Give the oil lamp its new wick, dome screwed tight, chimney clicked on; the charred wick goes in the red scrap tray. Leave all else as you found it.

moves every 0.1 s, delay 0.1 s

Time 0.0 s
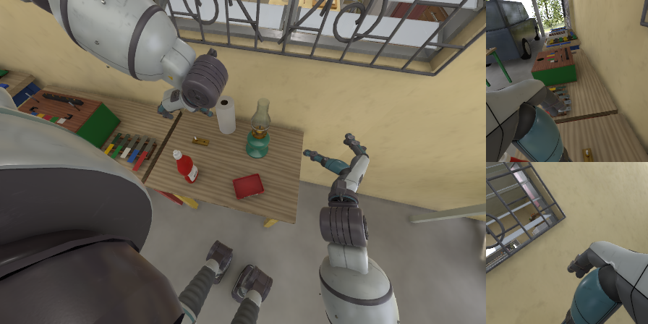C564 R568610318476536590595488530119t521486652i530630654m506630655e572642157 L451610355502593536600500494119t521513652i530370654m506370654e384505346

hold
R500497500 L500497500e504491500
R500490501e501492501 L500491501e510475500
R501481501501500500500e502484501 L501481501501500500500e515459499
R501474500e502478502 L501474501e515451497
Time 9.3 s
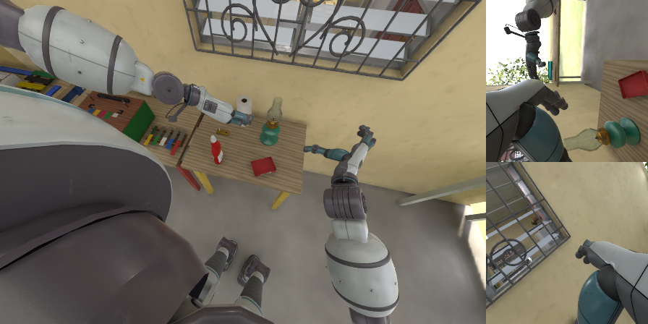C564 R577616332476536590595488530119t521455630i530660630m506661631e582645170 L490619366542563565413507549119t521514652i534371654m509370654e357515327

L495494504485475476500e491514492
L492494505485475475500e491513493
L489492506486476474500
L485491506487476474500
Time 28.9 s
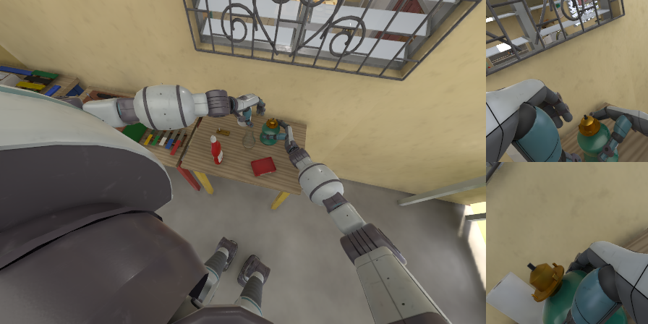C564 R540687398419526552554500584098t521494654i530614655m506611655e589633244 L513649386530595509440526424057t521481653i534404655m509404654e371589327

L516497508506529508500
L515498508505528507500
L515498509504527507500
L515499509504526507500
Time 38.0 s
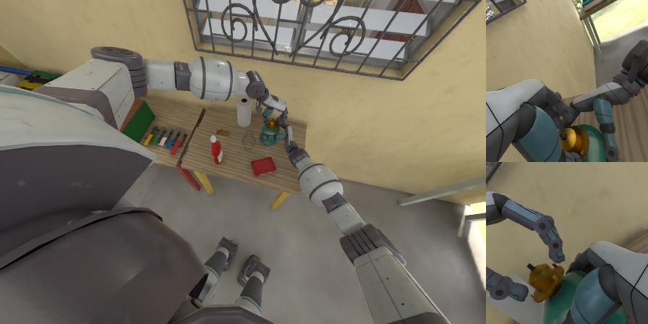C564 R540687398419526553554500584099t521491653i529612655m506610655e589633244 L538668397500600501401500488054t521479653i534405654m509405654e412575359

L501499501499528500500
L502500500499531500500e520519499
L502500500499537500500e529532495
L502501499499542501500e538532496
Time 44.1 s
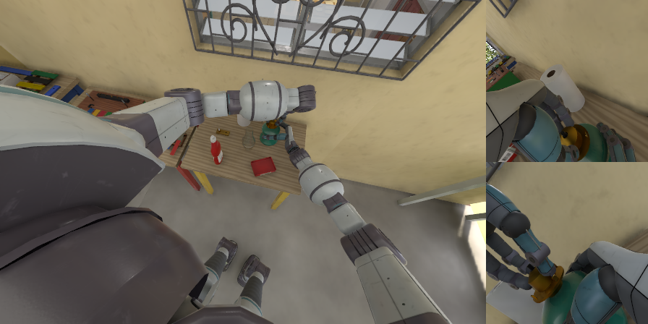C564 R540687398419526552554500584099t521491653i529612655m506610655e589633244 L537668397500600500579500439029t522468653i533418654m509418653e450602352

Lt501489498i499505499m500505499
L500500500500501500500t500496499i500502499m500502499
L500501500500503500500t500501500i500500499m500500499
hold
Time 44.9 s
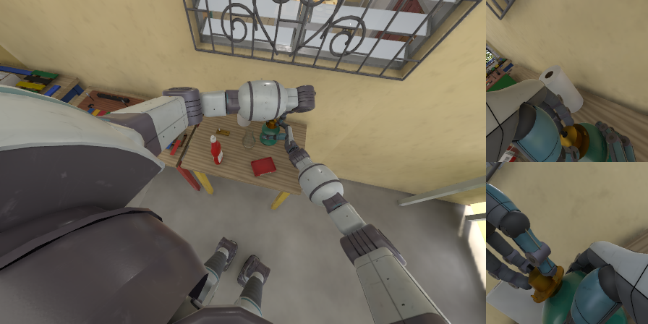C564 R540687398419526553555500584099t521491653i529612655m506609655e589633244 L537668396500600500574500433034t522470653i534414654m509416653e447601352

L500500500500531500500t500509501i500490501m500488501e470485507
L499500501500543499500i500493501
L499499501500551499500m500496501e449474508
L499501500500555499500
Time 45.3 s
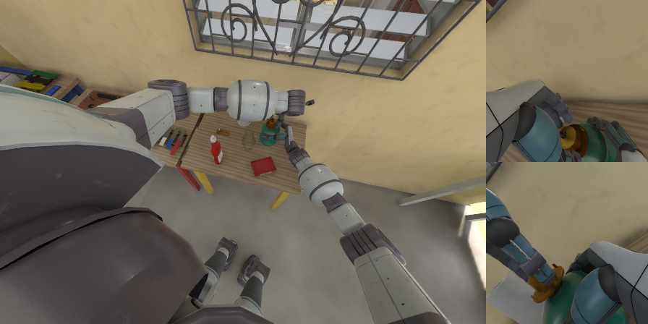C564 R540687398419526553554500584099t521491653i529612655m506609655e589633244 L538668397500600500538500407052t522478653i534406655m509405654e438596355

L500500500500556499500e448471505
L499500500499556499500
L500499500499555498500
L500499500499550498500e470471503
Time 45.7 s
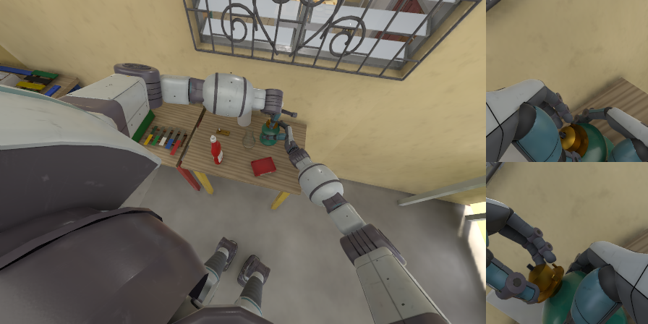C564 R540687398419526553554500584099t521491653i529612655m506609655e589633244 L538668397498600500462499407053t522479654i534406655m509405654e419586357

L499500501499544498500
L500499501499539498500
L500500501499533498500
L501499501499527499500e505473510
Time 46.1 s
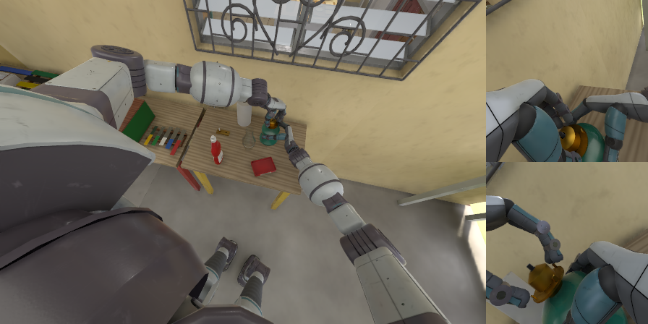C564 R540687398419526553554500584099t521491653i529612655m506609655e589633244 L538668397499600500416499445053t522479654i534406655m509405654e411575359

Rt501534504 L500499502499524499500
L500499502499524499500
L499501501499524500500e510489507
L501500501500524500500
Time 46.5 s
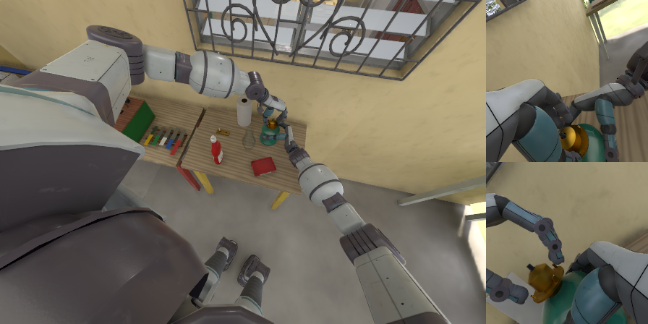C564 R540687398419526553554500584099t521491653i529612655m506609655e589633245 L538668397500600500403500477053t522479654i534406655m509405654e414566363

L502499501500524500500e507512499
L501499501499524500500e506525494
L500500501499524500500e508530492
L501501500500530500500e516537491
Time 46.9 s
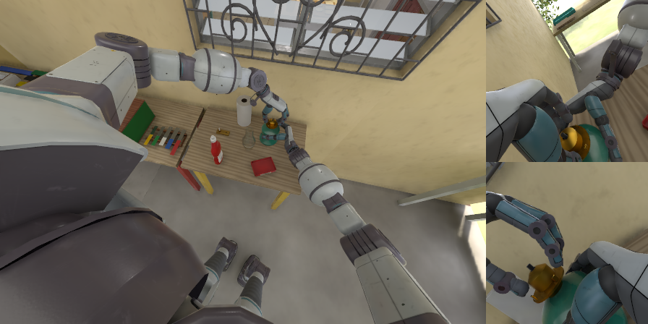C564 R540687398419526553554500584099t521491653i529612655m506609655e589633244 L538668397500600500401500510053t522479654i534406655m509405654e417570362

L502500500500538500500e528534494
L501501500500543500500
L501500500500542500500
L501500500500534501500
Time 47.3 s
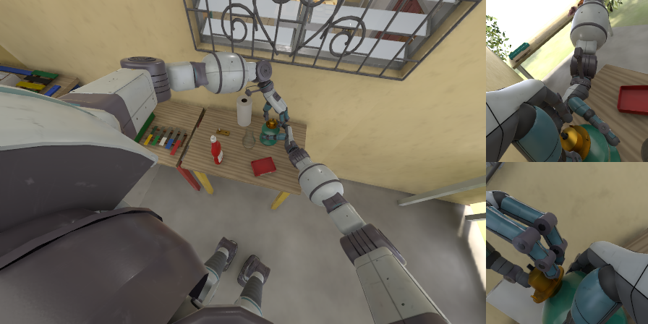C564 R540687398419526553554500584099t521491653i529611655m506609655e589633244 L538668397502600500423501564053t522479654i534406655m509405654e430583360

L501500500500520501500
L500500501
Lt499500500
hold
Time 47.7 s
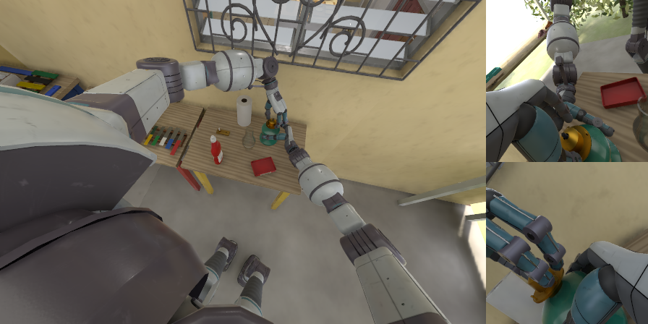C564 R540687398419526553554500584099t521491653i529612655m506609655e589633244 L538668397501600500436501577053t522479654i534406655m509405654e436583361

Lt499497500i500501500m500501500
Lt500493500i500505500m500505500
Lt500491500i500508500m500508500
Lt500489500i500510500m500510500
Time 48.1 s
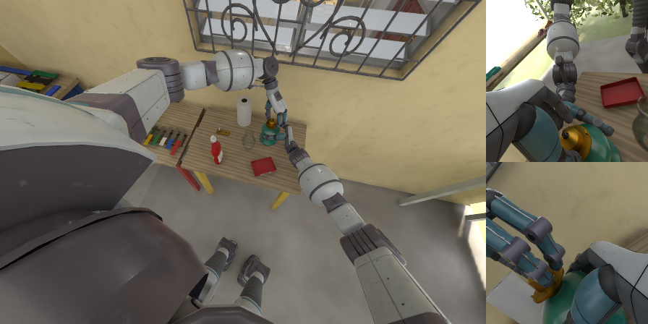C564 R540687398419526553554500584099t521491653i529611655m506609655e589633244 L538668397501600500436501577046t521475654i534409655m509408654e436583361

Lt500493500i500511500m500510500
Lt500501499i500507500m500511500
Li500505500m500505500
Lt500496499i500502500m500500499
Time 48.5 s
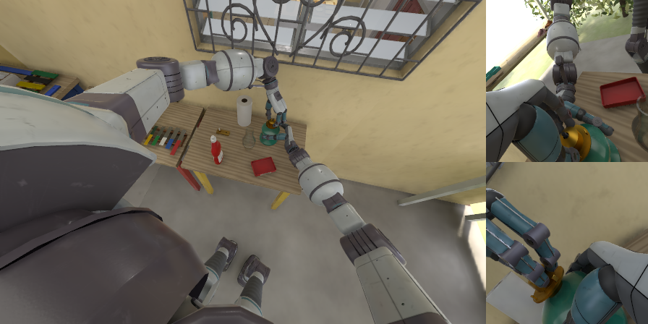C564 R540687398419526553554500584099t521491653i529612655m506609655e589633244 L538668397501600500436501577033t521473653i534420655m509421655e437583361

Lt501487498i499504499m500501499
Lt501481497i499506498m500505498
L500500500500499500500t502479496i499508498m500507498
L501500499500487501500t502479495i499509497m500507497e486497500
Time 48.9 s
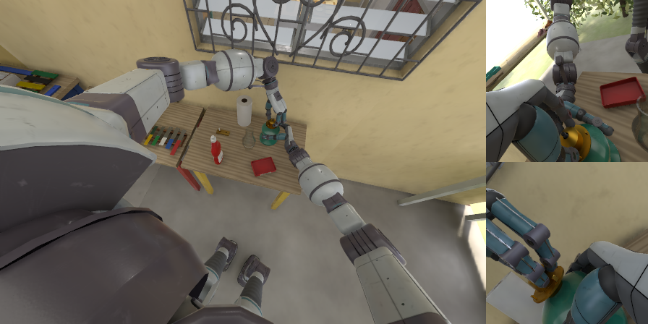C564 R540687398419526553554500584099t521491653i529612655m506609655e589633244 L538668397501600500435501576030t521471653i534420655m509421654e437583361

L501500499500472501500
L500500499500461500500
L500500500500456499500t504480496e456485497
L500500500500457499500e464467504
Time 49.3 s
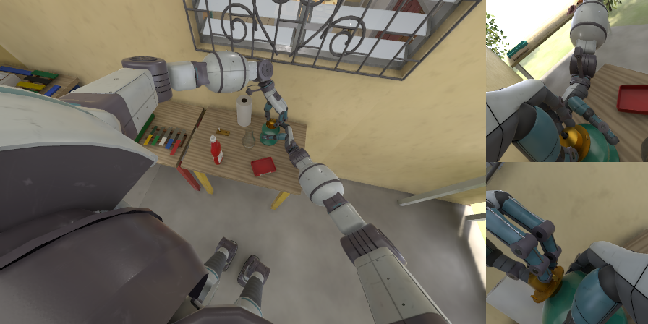C564 R540687398419526552554500584099t521491653i529612655m506609655e589633244 L538668397499600500411499546029t519470653i534421654m509421654e427582360

L500500499500464499500e475465506
L500500499500470499500t507480496i498506499
L500501499500474499500
L499501499501474499500
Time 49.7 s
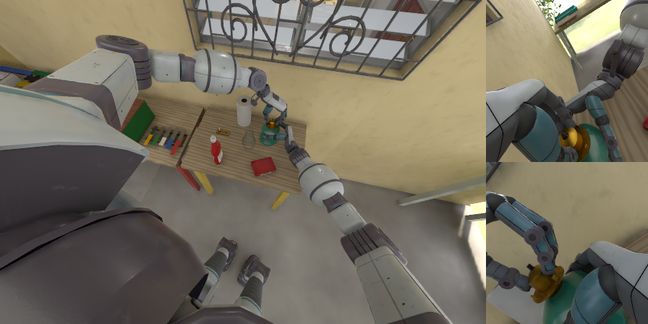C564 R540687398419526552554500584099t521491653i529612655m506609655e589633245 L538668397499600499400499495029t519470653i534420655m509421654e415570362

L499500498501475499500
L500501498500475499500
L501501498500475500500i498510497m499509497e494506496
L501501498500475500500
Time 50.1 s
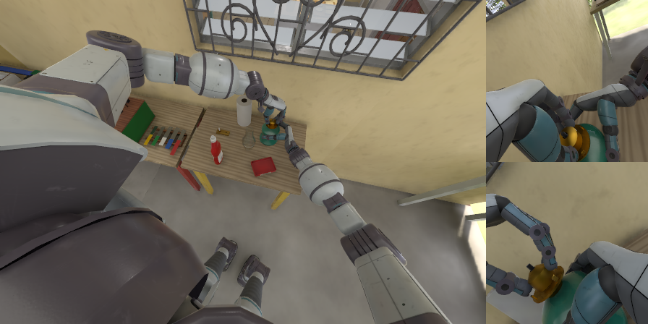C564 R540687398419526552554500584099t521491653i529612655m506609655e589633244 L538668397500600499408500461029t519469654i534419655m509420654e412569361

L501501498500473500500
L500501498500467500500
L500500498501462500500e505526492
L501501498501457501500
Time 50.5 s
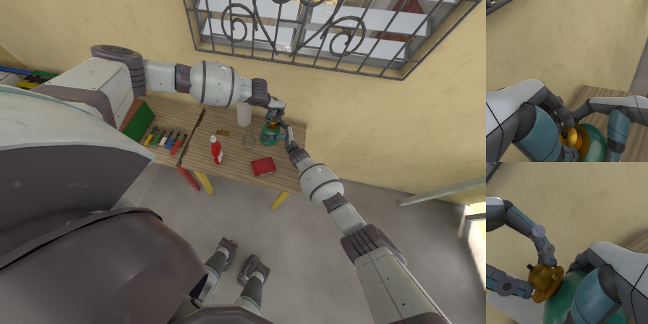C564 R540687398419526552554500584099t521491653i529611655m506609655e590633244 L538668397500600499433500426029t520469654i533419655m508420654e412577358

L501501498501450501500e526528496
L501501498500444501500
L502501499500442501500e547530498
L502501499500442501500t507481496
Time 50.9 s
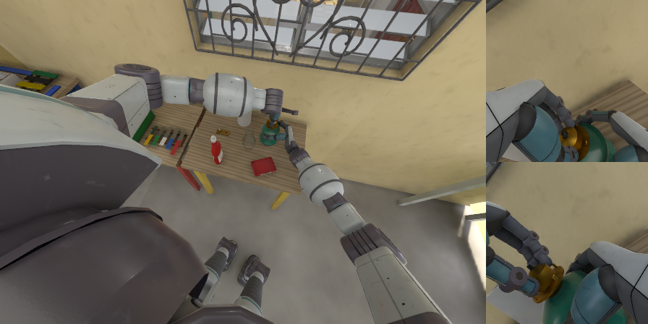C564 R540687398419526552554500584099t521491653i529612655m506609655e590633245 L537668398501600499489499401029t519469654i534420654m508420654e420586357

L502500499501442502500e558528495
L502500499500445502500
L502500499500451502500
L502499499500464502500e539515492
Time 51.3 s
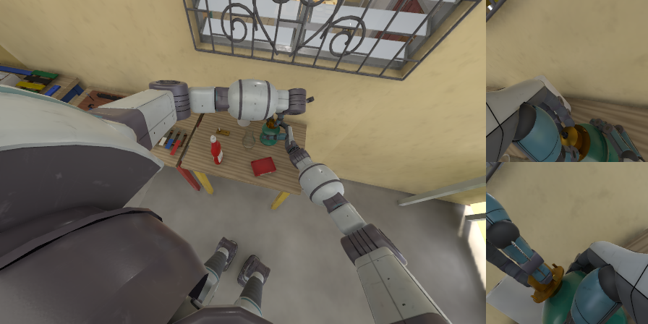C564 R540687398419526552554500584099t521491653i529612655m506609655e589633244 L537668397502600500562498421029t521469654i533419655m508420654e439597355

L501498499500481502500
L501498500
hold
L501498500t503482495m500508497
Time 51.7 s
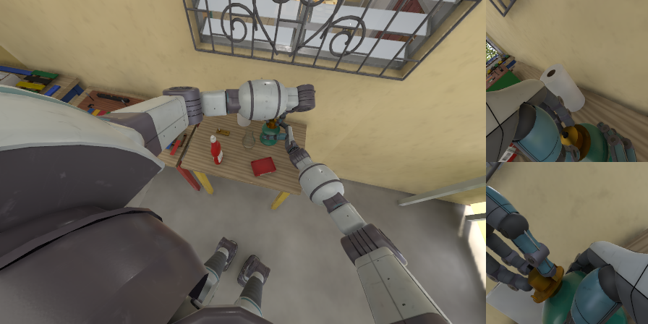C564 R540687398419526552554500584099t521491653i529612655m506609655e590633244 L537667396500600500579500438029t522469654i534418655m508420654e449601352

hold
hold
L501499500500501500500t502490498i499506498m500505498
L501500500500502500500t500499500i500501500m500501500
L501501500t500501500i500499500m500499500
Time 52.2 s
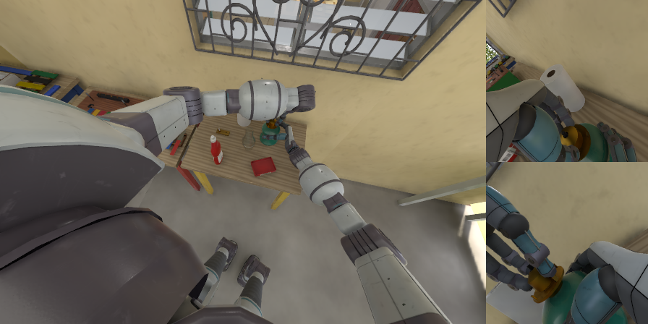C564 R540687398419526552554500584099t521491653i529612655m506609655e589633244 L537668396500600500578500438030t522469654i534418655m508420654e449601352

L501501500500502500500
L501501500500504500500t500501500m500499500
L501501500500508500500i500499500
L500501501499519500500t500504500i500496500m500496500
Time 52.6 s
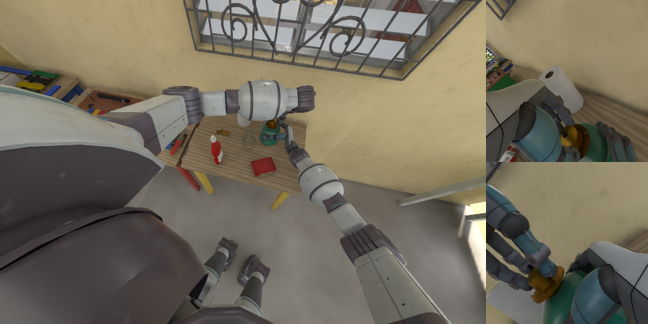C564 R540687398419526553554500584099t521491653i529612655m506609655e589633244 L537668397500600500575500434033t522470654i534416655m508418655e448600353

L500500501499531499500t500506500i500492500m500491500e470485508
L500500501500543499500t500508499i500489499m501486499
L500499501500550499500t500506500i500493500e451475508
L499501500500553499500t500503500i500497500m501493500
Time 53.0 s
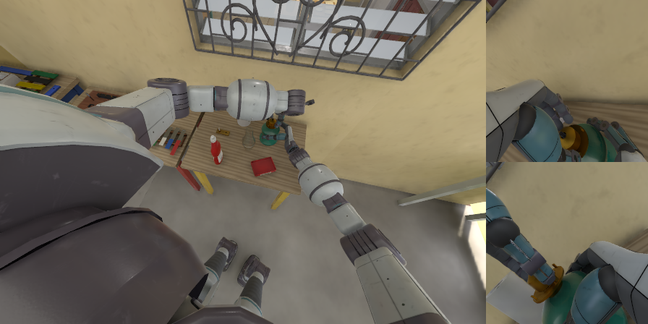C564 R540687398419526553554500584099t521491653i529612655m506609655e589633244 L538668397500600500538500407051t522477653i534406655m509406654e438595355

L499499501500553499500m500500501e449472504
L499500499500554499500m500502501
L499499500499553499500e460471502
L499500500499549498500
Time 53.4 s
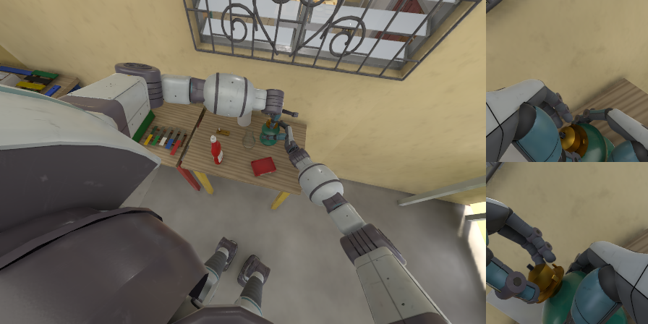C564 R540687398419526552554500584099t521491653i529612655m506609655e589633244 L538668397498600500457499410054t522479653i534405655m509405655e417583358

L500499502499545498500e480471505
L500500501499541498500
L500499502499535498500
L500499502499529499500
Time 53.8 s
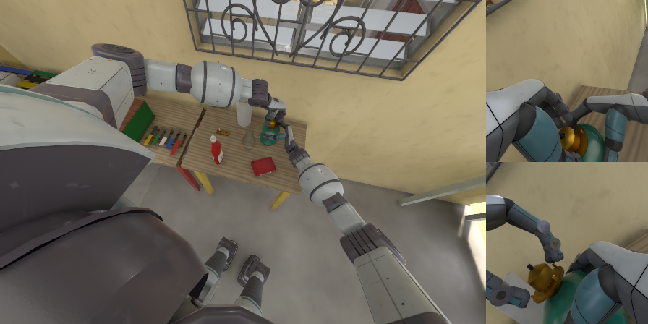C564 R540687398419526552554500584099t521491653i529611655m506609655e589633244 L538668397499600500415500448054t522479653i534405655m509405655e412572360

L500499503499518499500
hold
hold
L500499500500500500500
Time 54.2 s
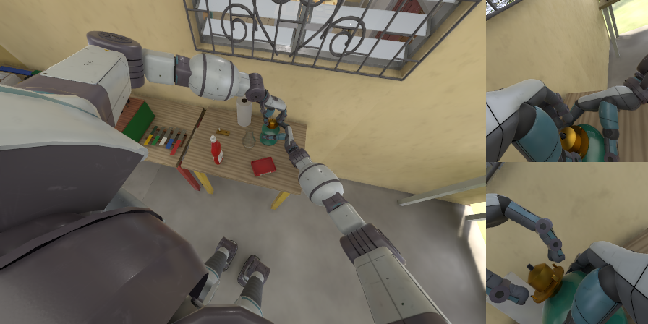C564 R540687398419526553554500584099t521491653i529611655m506609655e589633244 L538668397500600500407500463054t522479653i534405655m509405655e413569361

hold
hold
Lt500496500i500504500m500504500
Lt500493500i500508500m500507500
Lt500490500i500510500m500510500
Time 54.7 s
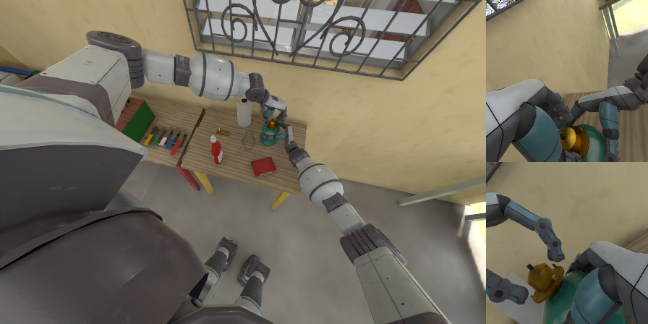C564 R540687398419526552554500584099t521491653i529611655m506609655e589633244 L538668397500600500407500463052t522478653i534406655m509406655e413569361

Lt500489500i500511500m500511500
Lt500489500i500511500m500500499
Lt500502500i500506500m500500499
Lt500497498i500501499m500505498
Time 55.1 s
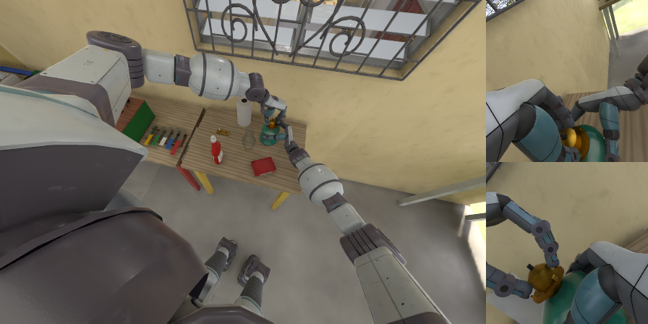C564 R540687398419526552554500584099t521491653i529612655m506609655e589633245 L538668397500600500407500463035t522471654i534419655m509411656e413569362

Lt500491497i499503498m500510498
Lt501485497i499505498m499511498
hold
L500501500500493500500t501484497i499505499m499511497
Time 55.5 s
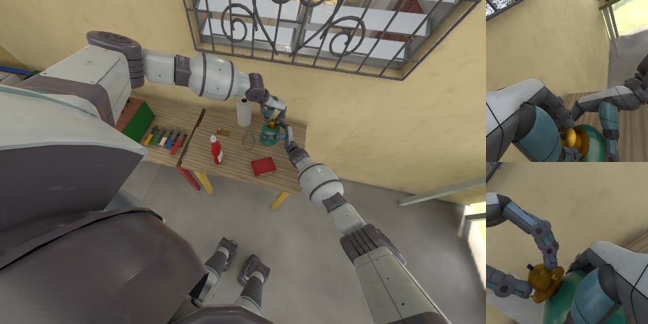C564 R540687398419526552554500584099t521491653i529611655m506609655e589633245 L538668397500600500407500463034t522471653i533421654m509411655e412569361

L500501500500480500500t501483496i499506498m500512496e494522491
L500501500499469501500t502481495i499507498m500514495
L499501501500462501500
L499501502500458501500m498515496
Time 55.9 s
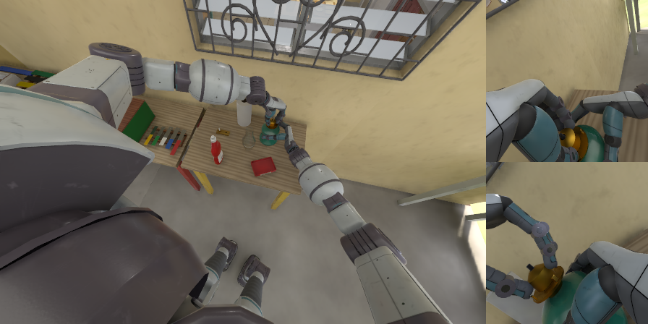C564 R540687398419526552554500584099t521491653i529611655m506609655e589633245 L538668397500600499418500443034t518470653i533422654m510409656e411575359

L499500501501453500500t505481496
L500500501501448501500i499508498m499506498e529529496
L500500500501446501500
L500500500500446502500t501483496i498510497e547526498
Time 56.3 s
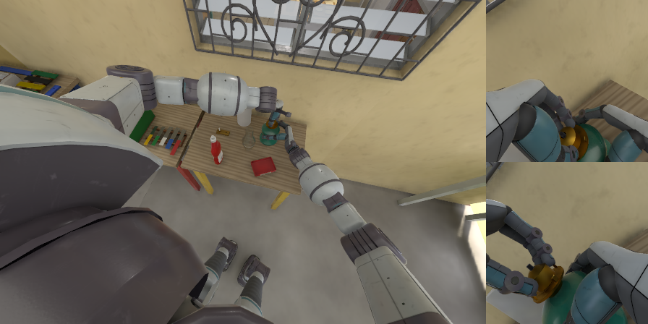C564 R540687398419526552554500584099t521491653i529611655m506609655e590633245 L538668397501600499477499403029t521468653i534420654m509417654e421590355

L499501500500446502500e552522499
L499501500500446502500e555518499
L500500499500451502500
L500500499500459503500
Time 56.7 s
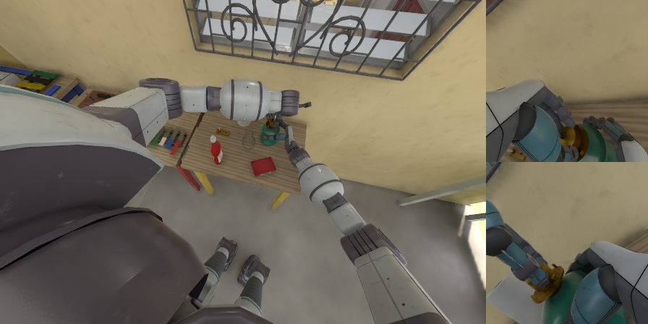C564 R540687398419526552554500584099t521491653i529611655m506609655e589633244 L537668397502600500549499413029t520468653i534420654m509417654e439598354

L499498499500474502500e529509495
L499495499500488502500t500483496
L499495499
hold
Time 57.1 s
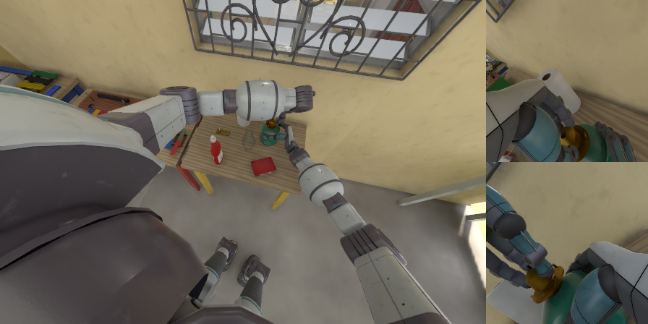C564 R540687398419526553554500584099t521491653i529611655m506609655e589633244 L537666397501600501574500433029t519467653i534420654m509416654e447600353

hold
hold
hold
L500489500
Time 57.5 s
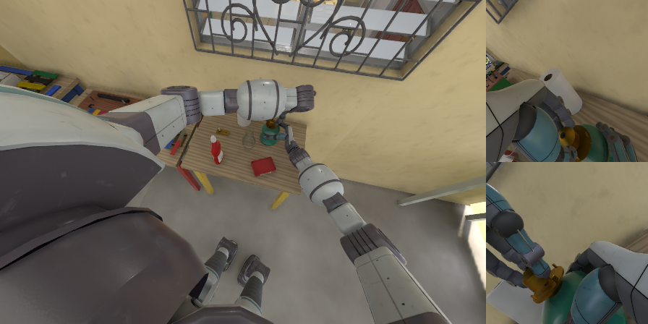C564 R540687398419526552554500584099t521491653i529611655m506609655e589633244 L537666397500600500574500432029t518467653i534420654m509416654e447600353

L500479500
L500471501
L499472500499501500500
L493476500499502500500e489488507
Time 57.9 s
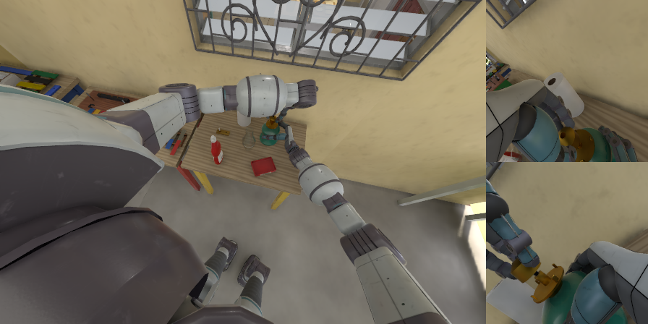C564 R540687398419526552554500584099t521491653i529611655m506609655e589633244 L537658397500600500573500432029t518467653i534420654m509416654e446598355

L483482498500505500500t501484496
L467491497500509500500
L455495496500513500500
L445501495499517500500e431484496
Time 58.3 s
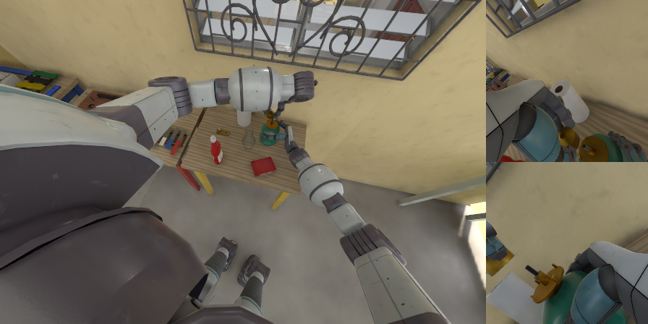C564 R540687398419526552554500584099t521491653i529611655m506609655e589633244 L531652396500600500568500427029t518467653i534420654m509416654e437594356

L442504494499519500500e425479492
L441507494499521500500e423476487
L442510493500522500500e424473482
L443513493500524499500e426470478
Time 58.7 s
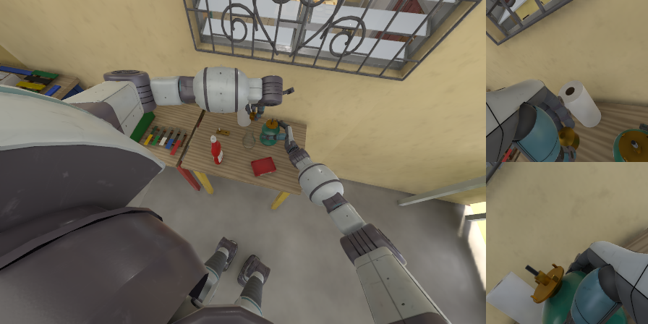C564 R540687398419526552554500584099t521491653i529611655m506609655e589633244 L506654394500600500544500410029t517467653i534420654m509416654e401584351

L443514494499525499500e428466474
L443516494499525499500e432464471
L443517494500525499500e438461469
L444520494500525499500
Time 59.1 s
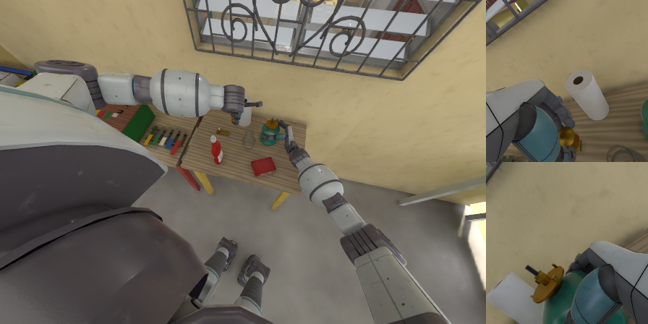C564 R540687398419526552554500584099t521491653i529611655m506609655e589633244 L486658391500600500515500401029t517467653i534420654m509416654e380574343

L445522495500526499500
L446525495499525499500
L447527495499525499500
L449530496500524499500
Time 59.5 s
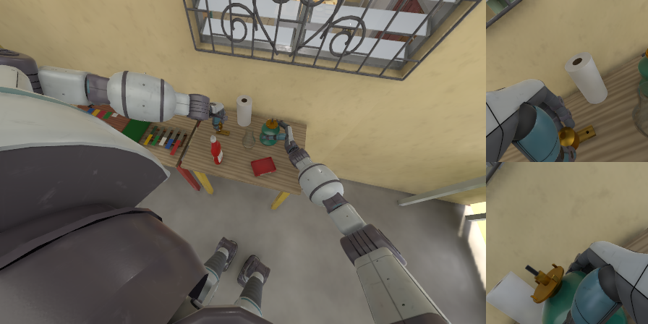C564 R540687398419526552554500584099t521491653i529611655m506609655e589633244 L461668388500600500476500403029t517467653i534420654m509416654e358556329

L452534496500523499500
L456541496500521499500
L461544497500519499500
L472547497499517499500
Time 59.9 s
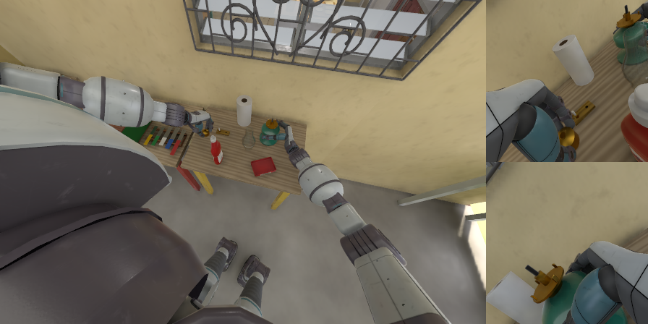C564 R540687398419526553554500584099t521491653i529611655m506609655e589633244 L444680387500600500450500414029t517467653i534420654m509416654e353551324

L482545499500514500500i498511497m501506498
L492537499500510500500
L497526500500506500500
L500512501500503500500
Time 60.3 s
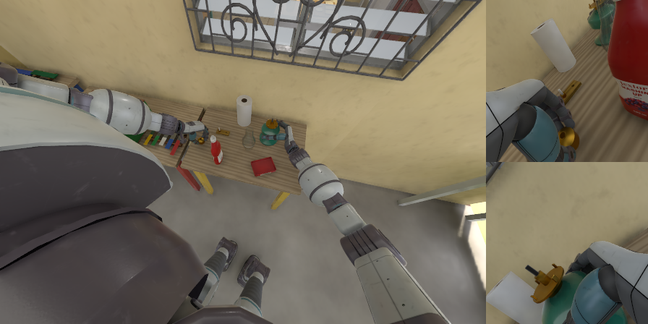C564 R540687398419526553554500584099t521491653i529611655m506609655e589633244 L436697386500600500433500426029t517467652i534420654m510416654e355558325

hold
L500500500
hold
hold
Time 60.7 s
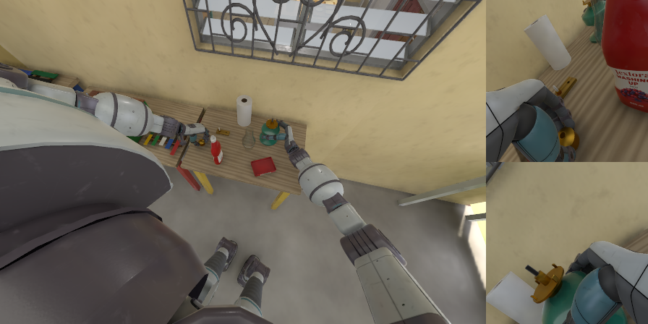C564 R540687398419526553554500584099t521491653i529611655m506609655e589633244 L436701386500600500431500428029t517467652i534420654m510415654e356560326

L500501501
L500503501t504484497m500506499
L500504500
L500505500
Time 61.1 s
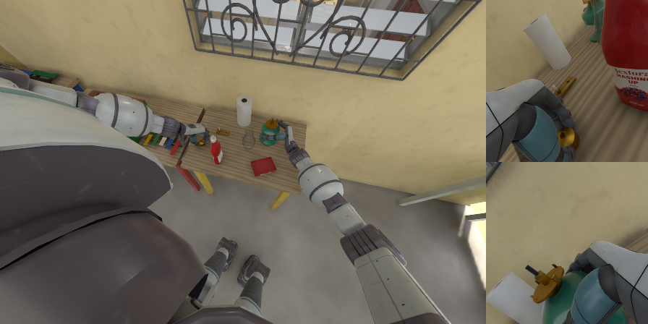C564 R540687398419526553554500584099t521491653i529611655m506609655e589633244 L436702386500600500431500428029t517467653i534421654m510416655e357561326

R500500500 L500500500
hold
hold
hold
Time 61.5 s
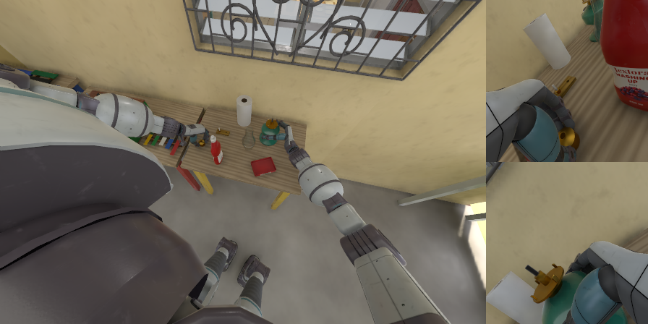C564 R540687398419526553554500584099t521491653i529611655m506609655e589633244 L436702386500600500431500428029t517468653i534421654m510416655e357561326

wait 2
L501500500500499500500t503486497i498509498m500504499
L501500500500498500500t501494499i499504499m500502500
L500500500500498500500t500501500i500500499m500499500
Li500499500
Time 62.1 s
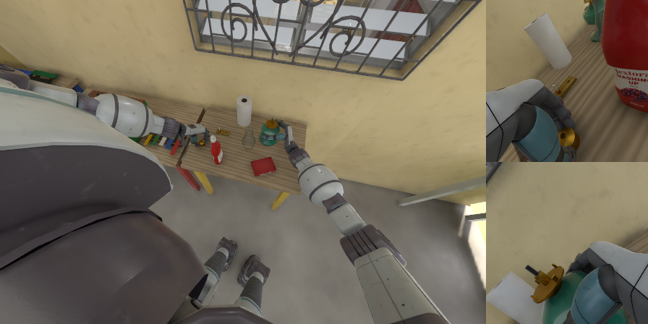C564 R540687398419526553554500584099t521491653i529611655m506609655e589633244 L436701386500600500432500426031t517469653i534420654m510415655e356561325

hold
L500498500t500501500i500499500m500499500
L500490500t500502500i500498500m500497500
L501480501t501506500i500492500m500494500
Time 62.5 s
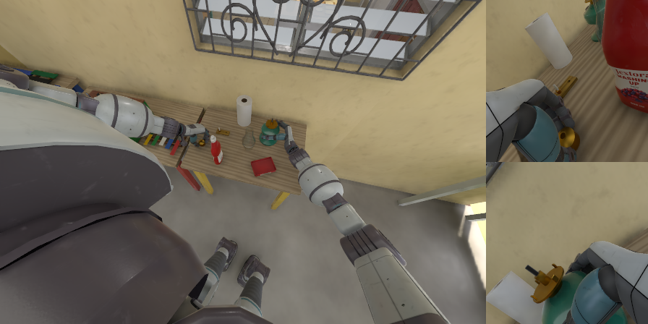C564 R540687398419526553554500584099t521491653i529611655m506609655e589633244 L436701386500600500433500426033t517470653i534418654m510414655e356561325

L504468501500501500500t503506500i500490500m500493499
L510461501500503500500t503504500i500493500m499497499
L520456502500505500500t503501500
L530457503500506500500
